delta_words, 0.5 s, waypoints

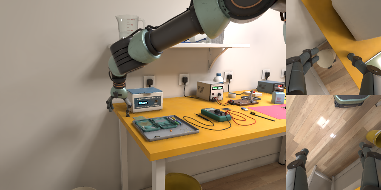R 843 333 649, 0 100 0, -91 0 42, 126, tips 0 -75 146, 12 74 147, -12 74 147. L -129 298 954, -7 94 33, 95 17 -27, 76, tips 0 48 145, 12 -45 147, -12 -45 147. Camera 327, 0 22 98, 100 1 0

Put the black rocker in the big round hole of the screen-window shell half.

R right 0 tipaway 0 L right 6 down 4 near 22 tipnear 5 cw 2 tipright 1 close 1t500500500i500500500m500501500
